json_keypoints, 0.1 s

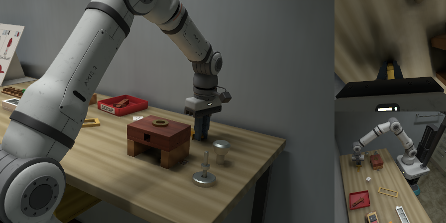R 638 -34 14, 0 1 -100, -95 30 0, 16. Camera -210 -453 393, 80 51 -31, 55 -83 4
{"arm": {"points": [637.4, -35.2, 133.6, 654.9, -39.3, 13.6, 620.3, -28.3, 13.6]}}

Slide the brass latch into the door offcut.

{"arm": {"points": [636.0, -35.6, 151.3, 645.9, -37.2, 31.3, 626.9, -31.1, 31.3]}}
